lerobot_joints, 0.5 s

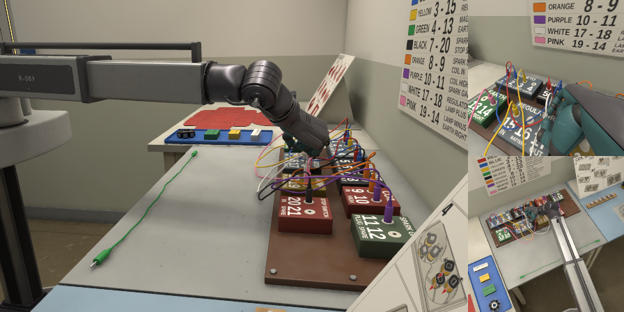R joints 8 89 241 40 -65 -12, 846 40 78, -14 55 -82, 99 13 -8, 0, tips 18 38 103, 18 61 105, 7 33 77, -8 29 69, -18 31 62. Torso joints 609. Base. Camera 848 -754 314, -20 93 -30, 98 20 -2
{"j1.pos": 7.9, "j2.pos": 88.7, "j3.pos": 241.5, "j4.pos": 40.0, "j5.pos": -64.9, "j6.pos": -12.0, "grip.pos": 0, "thumb_x.pos": 17.6, "thumb_y.pos": 38.4, "thumb_z.pos": 102.7, "index_x.pos": 18.5, "index_y.pos": 60.5, "index_z.pos": 104.7, "middle_x.pos": 6.9, "middle_y.pos": 33.5, "middle_z.pos": 77.2, "ring_x.pos": -8.0, "ring_y.pos": 29.2, "ring_z.pos": 69.3, "little_x.pos": -17.6, "little_y.pos": 30.8, "little_z.pos": 62.0, "t1.pos": 608.7, "forward.pos": 0.0, "left.pos": 0.0, "turn_left.pos": 0.0}

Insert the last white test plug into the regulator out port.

{"j1.pos": 8.2, "j2.pos": 87.9, "j3.pos": 242.8, "j4.pos": 41.9, "j5.pos": -64.7, "j6.pos": -12.7, "grip.pos": 0, "thumb_x.pos": 17.8, "thumb_y.pos": 40.7, "thumb_z.pos": 101.3, "index_x.pos": 18.7, "index_y.pos": 58.1, "index_z.pos": 103.9, "middle_x.pos": 6.8, "middle_y.pos": 33.6, "middle_z.pos": 77.3, "ring_x.pos": -8.1, "ring_y.pos": 29.1, "ring_z.pos": 68.5, "little_x.pos": -17.0, "little_y.pos": 31.0, "little_z.pos": 62.8, "t1.pos": 608.7, "forward.pos": 0.0, "left.pos": 0.0, "turn_left.pos": 0.0}
